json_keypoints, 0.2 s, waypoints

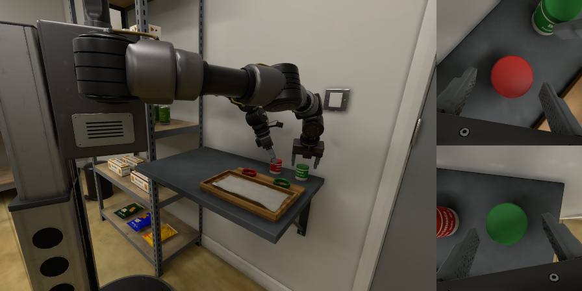R 769 -116 73, 32 32 -89, 70 -72 0, 78. L 705 3 71, 36 -27 -89, -58 -81 0, 78. Base. Camera 71 -685 377, 43 86 -27, 90 -44 3
{"right": {"points": [730.3, -154.1, 180.2, 734.8, -80.9, 73.4, 803.0, -150.7, 73.0]}, "left": {"points": [661.3, 34.6, 178.0, 676.3, -36.9, 71.0, 733.4, 42.4, 70.7]}, "base": [0.0, 0.0, 0.000]}

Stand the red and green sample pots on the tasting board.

{"right": {"points": [738.4, -145.4, 154.9, 743.3, -72.4, 48.0, 811.4, -142.2, 48.0]}, "left": {"points": [670.2, 26.7, 154.2, 685.6, -44.9, 47.3, 742.7, 34.4, 47.1]}, "base": [0.1, 0.0, 0.000]}
